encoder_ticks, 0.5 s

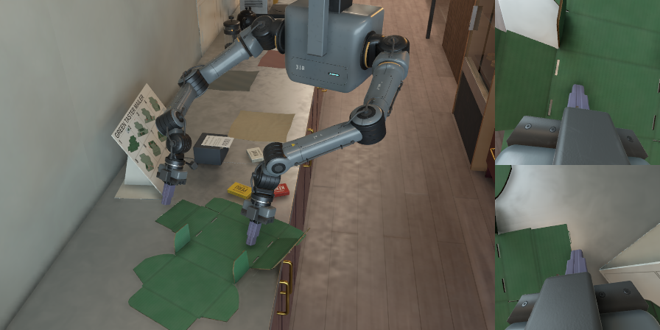R joints 50 40 -54 77 -58 -40 100, 644 -291 32, 47 -1 -88, -3 -100 0, 0. L joints 74 14 -96 66 -54 -31 132, 654 67 23, 47 -1 -88, -2 -100 0, 0. Torso joints 510. Base. Camera 1597 727 1063, -68 -48 -55, -55 83 -4
2614,2501,1436,2927,1389,1588,3187,0,2891,2209,959,2794,1432,1700,3551,0,510,0,0,2048

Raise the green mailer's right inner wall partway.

2597,2508,1429,2909,1429,1606,3152,0,2877,2205,954,2783,1450,1698,3541,0,510,0,0,2048
